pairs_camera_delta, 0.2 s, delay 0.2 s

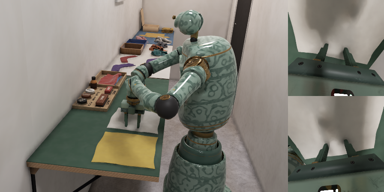R -34 82 1591, -5 93 36, -99 -10 12, 51. L -58 142 1437, -6 93 37, 99 11 -12, 49. Base. Camera 674, 6 -93 -36

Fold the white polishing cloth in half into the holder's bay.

R: position x=+0 y=+3 z=+2 | L: position x=-1 y=+4 z=+1 rotation rx=+0.0 ry=+0.0 rz=+0.1 | base forward=+0 left=+0 turn_left=+0.0
